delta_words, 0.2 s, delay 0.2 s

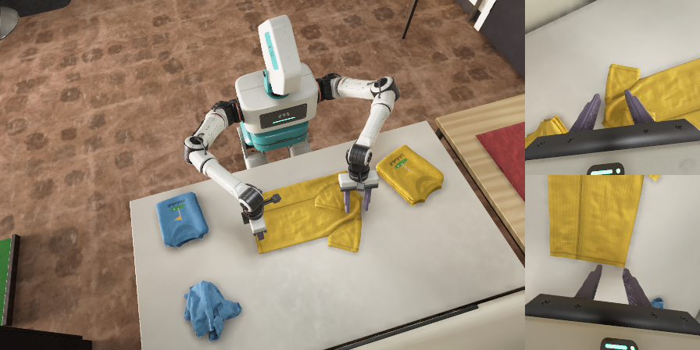R -99 1210 435, 1 100 -4, 27 -4 -96, 49. L 272 1182 505, 8 95 -31, -100 6 -6, 58. Base. Camera 1344, -6 87 49, 100 7 0

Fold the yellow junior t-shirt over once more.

R right 6 near 21 tipaway 0 L right 1 near 27 tipnear 2 ccw 5 tipleft 1 B500500500
